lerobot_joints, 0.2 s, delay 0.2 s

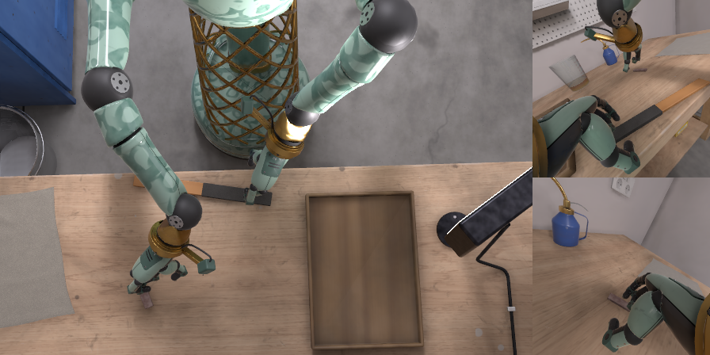R joints 104 4 44 54 82 62 -46, 588 -150 42, 38 14 -92, 37 -93 1, 24, tips 13 14 90, 13 65 91, 5 37 62. L joints 133 7 28 120 13 22 -10, 401 5 43, -7 -38 -92, -99 17 0, 24, tips 13 -14 91, 13 -65 91, 6 -37 63. Torso joints 681. Camera 566 38 1087, -16 0 -99, 3 100 0
{"right_j1.pos": 103.7, "right_j2.pos": 4.2, "right_j3.pos": 43.5, "right_j4.pos": 54.4, "right_j5.pos": 82.2, "right_j6.pos": 62.1, "right_j7.pos": -45.6, "right_grip.pos": 30, "right_thumb_x.pos": 13.2, "right_thumb_y.pos": 13.7, "right_thumb_z.pos": 90.2, "right_index_x.pos": 13.4, "right_index_y.pos": 64.7, "right_index_z.pos": 91.4, "right_middle_x.pos": 5.3, "right_middle_y.pos": 36.7, "right_middle_z.pos": 62.4, "left_j1.pos": 132.6, "left_j2.pos": 6.7, "left_j3.pos": 28.4, "left_j4.pos": 120.2, "left_j5.pos": 13.4, "left_j6.pos": 22.5, "left_j7.pos": -9.5, "left_grip.pos": 30, "left_thumb_x.pos": 13.3, "left_thumb_y.pos": -14.1, "left_thumb_z.pos": 90.7, "left_index_x.pos": 13.4, "left_index_y.pos": -64.7, "left_index_z.pos": 91.4, "left_middle_x.pos": 5.5, "left_middle_y.pos": -36.8, "left_middle_z.pos": 62.7, "t1.pos": 681.3}

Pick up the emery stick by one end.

{"right_j1.pos": 103.5, "right_j2.pos": 4.0, "right_j3.pos": 43.6, "right_j4.pos": 54.0, "right_j5.pos": 82.2, "right_j6.pos": 62.2, "right_j7.pos": -45.7, "right_grip.pos": 31, "right_thumb_x.pos": 13.2, "right_thumb_y.pos": 13.5, "right_thumb_z.pos": 90.2, "right_index_x.pos": 12.9, "right_index_y.pos": 64.9, "right_index_z.pos": 91.4, "right_middle_x.pos": 5.5, "right_middle_y.pos": 36.8, "right_middle_z.pos": 62.9, "left_j1.pos": 130.5, "left_j2.pos": 6.3, "left_j3.pos": 28.2, "left_j4.pos": 117.5, "left_j5.pos": 12.8, "left_j6.pos": 21.8, "left_j7.pos": -9.8, "left_grip.pos": 30, "left_thumb_x.pos": 13.2, "left_thumb_y.pos": -13.4, "left_thumb_z.pos": 90.2, "left_index_x.pos": 12.9, "left_index_y.pos": -64.9, "left_index_z.pos": 91.4, "left_middle_x.pos": 5.5, "left_middle_y.pos": -36.9, "left_middle_z.pos": 63.1, "t1.pos": 681.3}
